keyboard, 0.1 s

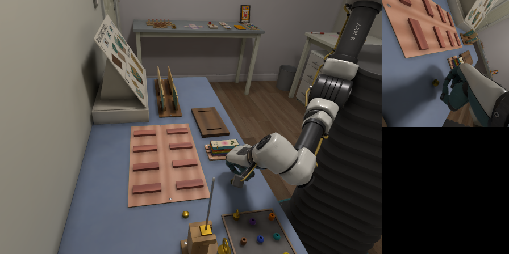R 180 533 521, 25 95 19, -62 0 78, 0, tips 17 39 106, 20 51 108, 6 43 69, -10 42 61, -22 40 55. Base. Camera 1310, 3 57 82, 100 -5 0

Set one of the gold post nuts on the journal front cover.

> f4 s1
